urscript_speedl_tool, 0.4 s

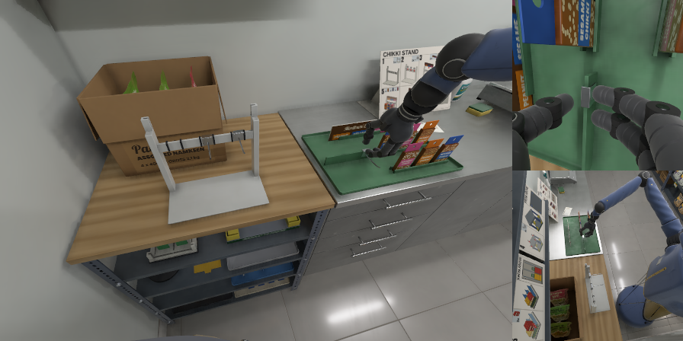R 418 484 604, -7 95 30, 23 31 -92, 21, tips 0 -40 177, 15 3 174, -15 3 174. Base. Camera 552, 0 70 72, 100 1 0

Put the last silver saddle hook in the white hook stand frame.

speedl(in_tool([0.000, -0.003, 0.031, 0.02, 0.00, -0.02]), a=5)
rq_move(220)
set_thumb([0.000, 0.000, 0.000])
set_index([0.000, 0.000, 0.000])
set_middle([0.000, 0.000, 0.000])
set_base([0.000, 0.000, 0.000])
